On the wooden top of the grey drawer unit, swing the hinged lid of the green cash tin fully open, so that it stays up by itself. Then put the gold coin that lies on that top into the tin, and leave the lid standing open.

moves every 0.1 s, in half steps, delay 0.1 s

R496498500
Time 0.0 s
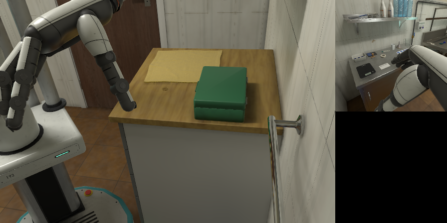C535 R461560340512577438411480458136t521485675i530648677m506649678r482650673l460647646e383518432

Rt510505502i500505498m500501500
Rt552537501i502521490m500513498r500506498l500501499
Rt582581481i505540476m500532493r498517494l496506496
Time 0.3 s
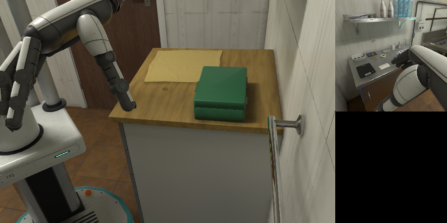C535 R461560340512577438411480458136t528487676i530650676m506650678r482650673l460647646e383518432

Rt571616452i507548465m500549483r495541479l491514490
Rt514622433i506535473m501551472r494541477l485526478
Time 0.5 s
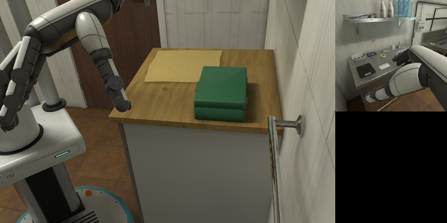C535 R461560340512577438411480458114t592538669i533674665m505673674r481662669l459647646e383518432

Rt474587448i503517484m501534475r495534475l487524479
Rt473541475i501507493m501513488r498513489l492514486
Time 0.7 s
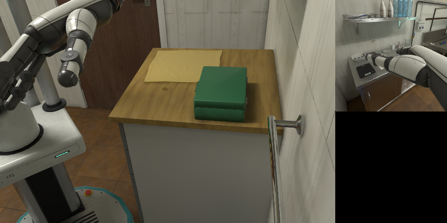C535 R461560340512577438411480458060t605621622i537697646m506708655r477694651l450663635e383518432

Rt487510495i498497503m500499501
Rt497488510i490465527m499468522r500486511l499499500
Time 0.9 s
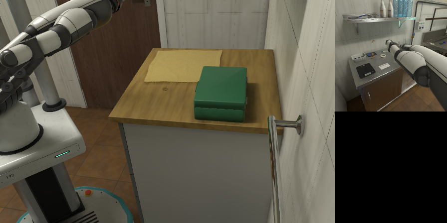C535 R461560340512577438411480458042t585644608i537700642m506715648r476702643l445670627e383518432

Rt490469517i486418540m499393523r503425528l503467518
Rt475449515i491387528m502359473r508370495l515411511
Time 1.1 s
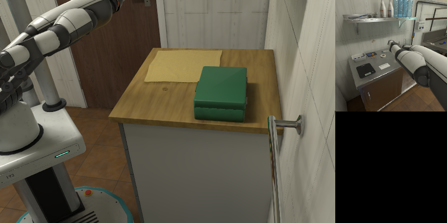C535 R461560340512577438411480458028t581638615i530680660m506694664r476692651l445667630e383518432

Rt458439499i497411509m503390434r510379441l522392469
Rt461449493i500453496m504455436r507434426l517425442
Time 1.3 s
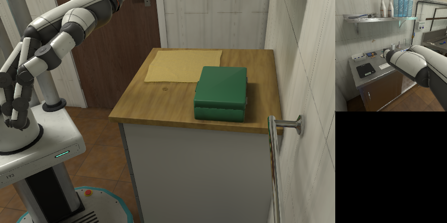C535 R461560340512578438411480458000t565605626i523602683m506581652r481592659l456604647e383518432

Rt473469490m501493472l510475448
Rt490489495m500500493l504498478
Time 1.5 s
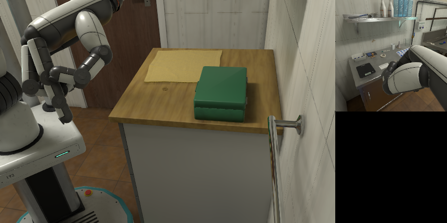C535 R461560340512577438411480458000t535567618i523575679m509562607r486557598l467554592e383518432

Rt495496496i500496499m500500498r500500496l501501492
R499500508500496504500
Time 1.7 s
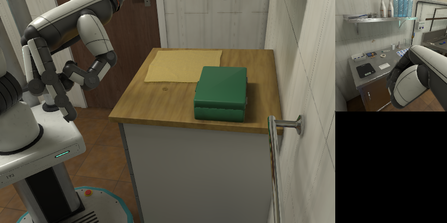C535 R461560340512577438411480458000t532565616i523575678m508562606r486556596l468554587e383518432

R502500520497488510500
R507500535494480516500i501496499
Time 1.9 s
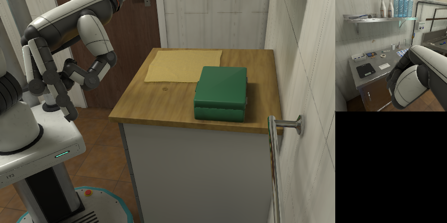C535 R461560341511578438413478456000t530564614i524572678m509562605r486557594l468555585e382518433

R508498545494474521500
R509500549494472523500
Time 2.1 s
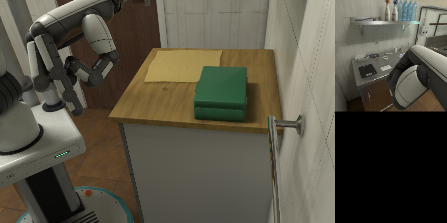C535 R462561346512577437419471450000t530563614i524570678m509562605r486557594l468555584e379517434

R509500551494470523500
R509500549494470523500
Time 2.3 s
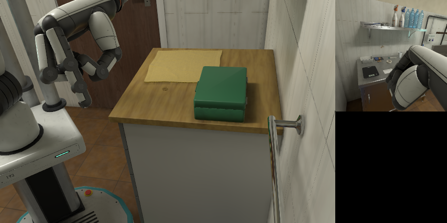C535 R464561352512576436431460440000t530563614i525569677m509562605r486557594l468555584e375517436

R509500547494470523500
R509500547494470523500
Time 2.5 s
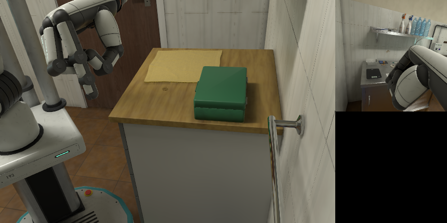C535 R465561356512576436439454435000t530563614i525569677m509562605r486557594l468555584e371516437

R510500545496470522500
R512502545496468522500
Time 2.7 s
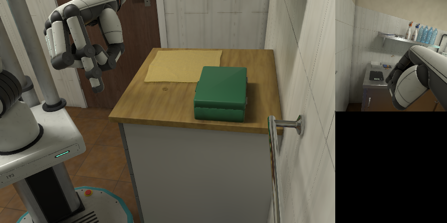C535 R466561362512575435451447430000t530563614i525569677m509562605r486557594l468555584e368516438

R512502545496468522500
R512502545496470522500
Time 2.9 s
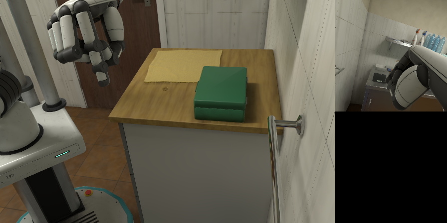C535 R468561367513575435465442426000t530563614i525569677m509562605r486557594l468555584e364516439

R512502543494470521500
R512504543494468521500
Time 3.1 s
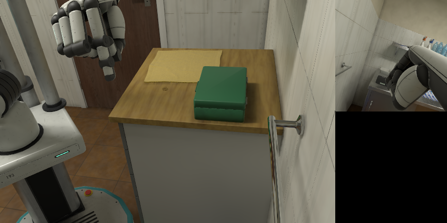C535 R470561372514575435479438424000t530563614i525569677m509562605r486557594l468555584e360516439

R512506541496468522500
R512506541496468522500
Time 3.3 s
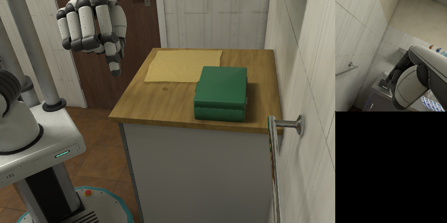C535 R472562378516574435497434425000t530563614i525569677m509562605r486557594l468555584e356516438

R514508542496468522500
R514508542494468520500
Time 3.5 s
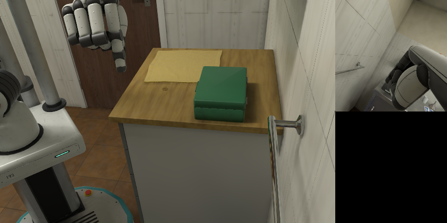C535 R473563381517574435508433426000t530563614i525569677m509562605r486557594l468555584e353516438

R514508540494468520500
R514510540494468521500
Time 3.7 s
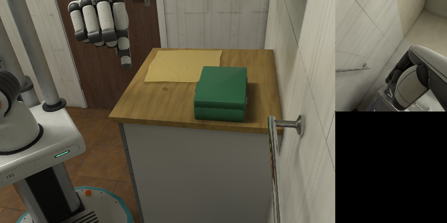C535 R475564386519574435522432430000t530563614i525569677m509562605r486557594l468555584e350517437

R514510540494468521500
R516512540494468520500
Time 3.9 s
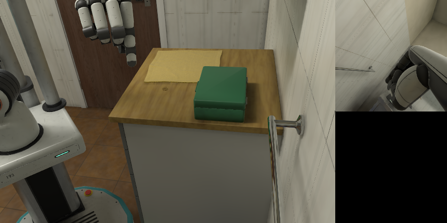C535 R477565390520573435536433435000t530563614i525569677m509562605r486557594l468555584e347517436

R518512542494468520500
R518514542494468520500
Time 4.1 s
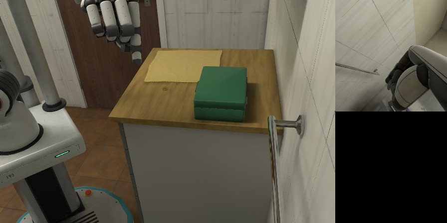C535 R479567395522573435548434442000t530563614i525569677m509562605r486557594l468555584e345518435

R518514540494466520500
R518516540494466518500
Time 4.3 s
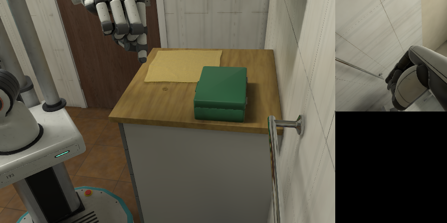C535 R482569401524573436563438453000t530563614i525569677m509562605r486557594l468555584e343518435

R518516542492466515500
R518518544492466517500
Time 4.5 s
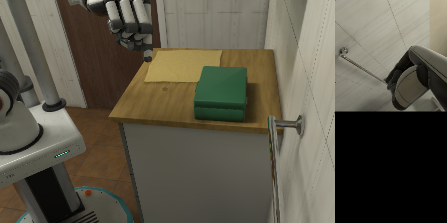C535 R484570404526573437570440461000t530563614i525569677m509562605r486557594l468555584e341519434

R520518544492466517500
R520518544494466516500
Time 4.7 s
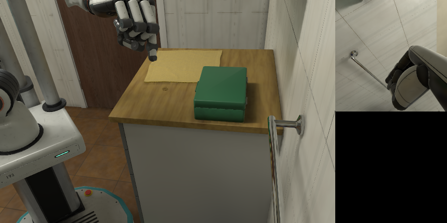C535 R486572410529572437578444472000t530563614i525569677m509562605r486557594l468555584e340519434

R518520544495464514500
R518520544493464513500
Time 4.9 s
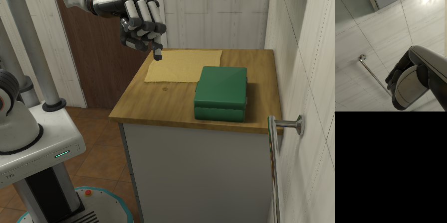C535 R489575415533572439584449484000t530563614i525569677m509562605r486557594l468555584e339519433

R518522544493464513500
R519524546493462511500
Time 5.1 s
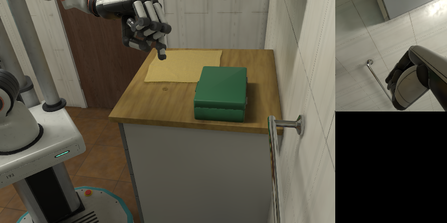C535 R492578421538572441589454501000t530563614i525569677m509562605r486557594l468555584e338519433

R517524546495462512500
R515524548495462512500
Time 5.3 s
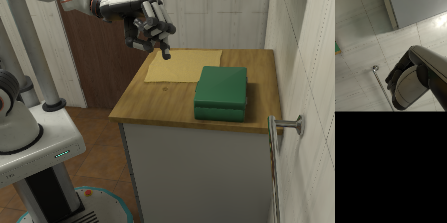C535 R493580426541572444590458512000t530563614i525569677m509562605r486557594l468555584e338519434

R513524548495462510500
R511526547495462508500
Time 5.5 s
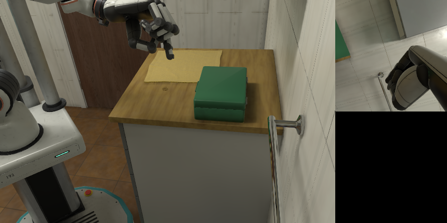C535 R496583433547572449588463529000t530563614i525569677m509562605r486557594l468555584e338519434

R512526545497462506500
R510526545497462506500
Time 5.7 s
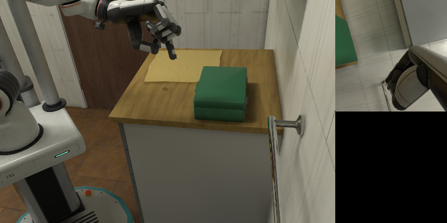C535 R497586437551572452585466539000t530563614i525569677m509562605r486557594l468555584e339519435

R508526543497460506500
R504526543499460506500
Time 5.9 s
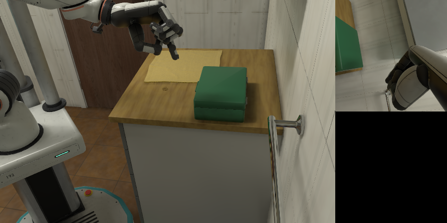C535 R498589443555572459580469552000t530563614i525569677m509562605r486557594l468555584e340519436

R502526540502462504500
R498526540502460502500
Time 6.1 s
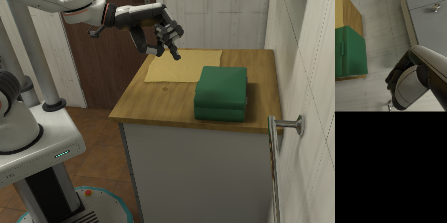C535 R499592448559573466572471563000t530563614i525569677m509562605r486557594l468555584e342518437

R496524538502460500500
R495522530502464500500
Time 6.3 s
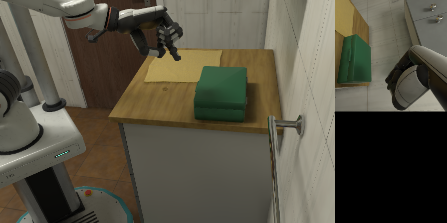C535 R499595455564573478559471575000t530563614i525569677m509562605r486557594l468555584e344518438

R496518522504472500500
R497512512504482500500
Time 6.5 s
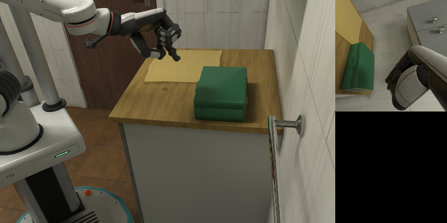C535 R498597457566573484552471580000t530563614i525569677m509562605r486557594l468555584e347517439

R498504502
hold
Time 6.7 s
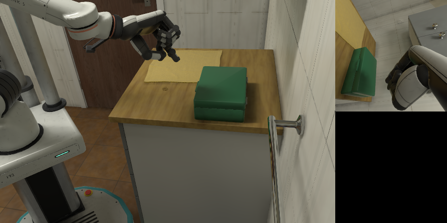C535 R498598459567573488548470583000t530563614i525569677m509562605r486557594l468555584e348517439

hold
hold
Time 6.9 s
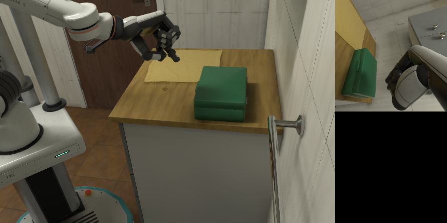C535 R498598459567574488548470582000t530563614i525569677m509562605r486557594l468555584e348517439

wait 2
R496498496
hold
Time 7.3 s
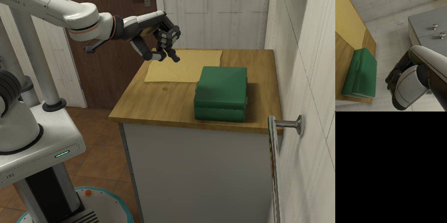C535 R498598459567574488548470582000t530563614i525569677m509562605r486557594l468555584e348517439

hold
R500500502
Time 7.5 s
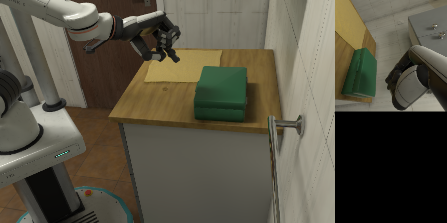C535 R498598458567574488548470582000t530563614i525569677m509562605r486557594l468555584e348517439

R503514510500496498500
R506532519500494498500
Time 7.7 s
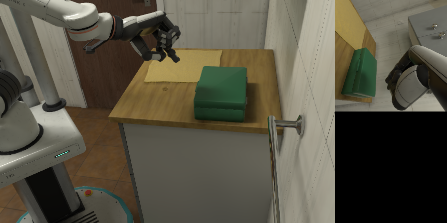C535 R498598459567574488548470582000t530563614i525569677m509562605r486557594l468555584e349517439

R509552527502492498500
R511560535502492498500
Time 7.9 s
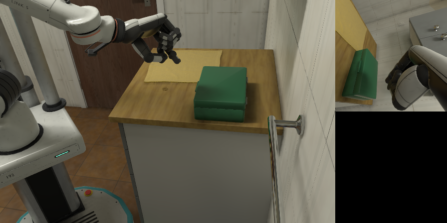C535 R500604462568573491545469584000t530563614i525569677m509562605r486557594l468555584e354516439

R510566537502490498500
R512566537502490498500
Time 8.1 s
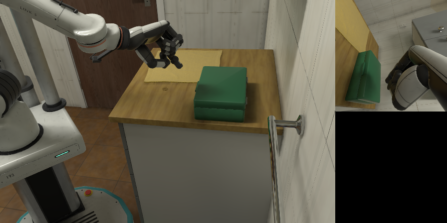C535 R501612467568573493542469585000t530563614i525569677m509562605r486557594l468555584e360516439

R512566537502490496500
R512564537502490496500
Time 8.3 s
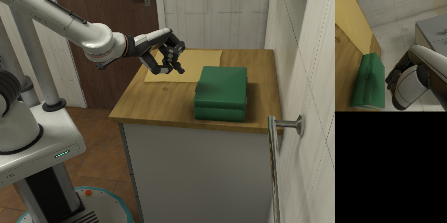C535 R503617470568573495540468586000t530563614i525569677m509562605r486557594l468555584e368516439

R512566539502490496500
R512564539504488498500
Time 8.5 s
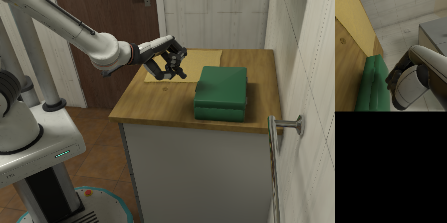C535 R505626476569572499535467588000t530563614i525569677m509562605r486557594l468555584e377517440

R512566537504488498500
R512564537502490496500
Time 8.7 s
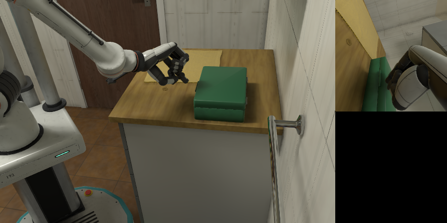C535 R506631479569572502533466588000t530563614i525569677m509562605r486557594l468555584e385519441

R510562537502490496500
R511552529502492498500
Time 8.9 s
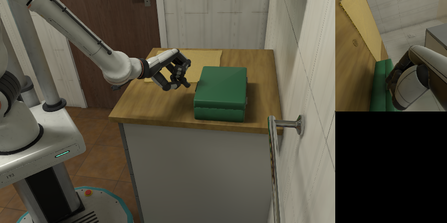C535 R507639483570571504529466589000t530563614i525569677m509562605r486557594l468555584e394521442

R517540514
R524524498
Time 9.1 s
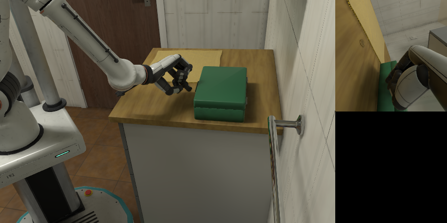C535 R509644486570571506527465590000t530563614i525569677m509562605r486557594l468555584e400524443

R523508492
R519498494
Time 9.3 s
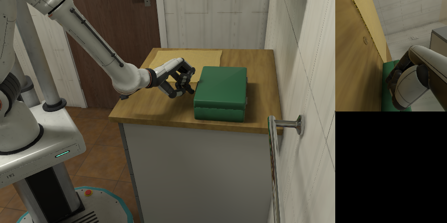C535 R512647486570571507527465590000t530563614i525569677m509562605r486557594l468555584e403525443

R508486497
R502476498
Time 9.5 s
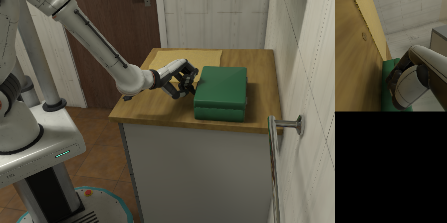C535 R514646485570571507527465590000t530563614i525569677m509562605r486557594l468555584e403525443

R500466498
R500462498
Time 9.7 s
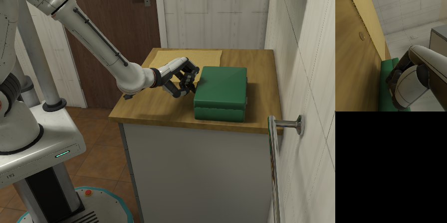C535 R514643485570571507527465590000t530563614i525569677m509562605r486557594l468555584e400524442

R500458498500498498500
R506450497
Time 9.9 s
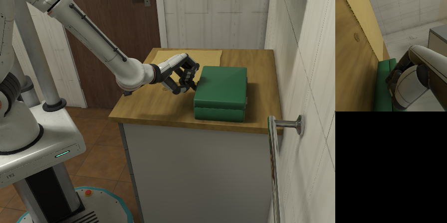C535 R514638485570571507526465590000t530563614i525568677m509562605r486557594l468555584e397523442

R515444493500498498500
R525438490500498498500
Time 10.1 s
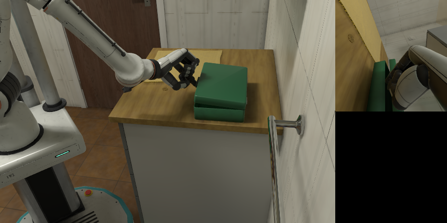C535 R515633485571570508525465590000t530563614i525567677m509562605r486557594l468555584e394521441

R533432487502496496500i499501500
R537428488503496494500
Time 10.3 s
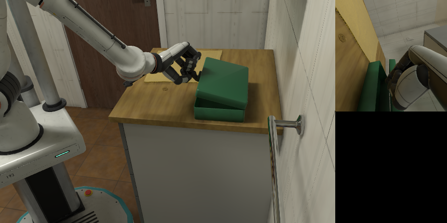C535 R518627484571570509524464590000t530563614i525567677m509562605r486557594l468555584e392521441

R542428486501496494500
R548426483501494494500
